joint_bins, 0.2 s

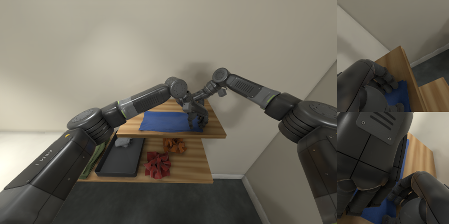R joints 96 30 -90 60 122 -73 -55, 575 -137 346, 0 0 -100, 14 99 0, 27, tips 15 26 124, 21 68 125, 4 68 125, -13 69 122, -27 71 110. L joints 87 6 -73 75 91 -69 -15, 471 -132 347, 0 0 -100, -14 99 0, 27, tips 15 -26 125, 21 -68 126, 4 -68 125, -13 -69 122, -28 -71 109. Torso joints 398. Base. Head 0 35. Camera 80 -1 707, 81 0 -58, 0 -100 0

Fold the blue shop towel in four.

127 128 129 127 129 128 126 63 128 130 128 128 126 128 128 124 129 128 125 128 128 125 128 127 130 129 130 128 130 128 60 128 124 128 128 131 128 128 130 128 128 131 128 128 130 128 128 128 128 128 128 128
